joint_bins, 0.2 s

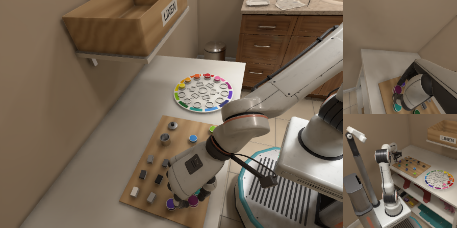R joints -56 5 109 -12 33 -2, 385 501 872, 0 1 -100, 62 79 1, 12, tips 21 42 176, 22 90 178, 10 61 92, -14 58 82, -30 58 74. Torso joints 324. Camera 282 663 1438, 43 -54 -72, -85 -52 -11

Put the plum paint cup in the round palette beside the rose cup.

137 113 140 123 131 133 0 128 128 128 128 128 128 128 129 127 128 128 127 128 128 127 128
